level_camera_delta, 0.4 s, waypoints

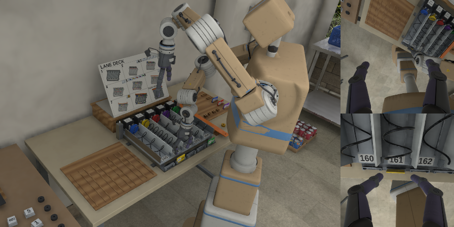R 155 1028 1242, -2 100 1, 73 1 69, 63, tips 0 -41 146, 0 39 147. L 29 610 1127, 0 100 0, 29 0 96, 126, tips 0 75 146, 0 -74 147. Base. Camera 1105, 5 55 83, 100 -9 0

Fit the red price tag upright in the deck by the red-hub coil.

R514449570500500499499i500501500 L500500500 B500500500
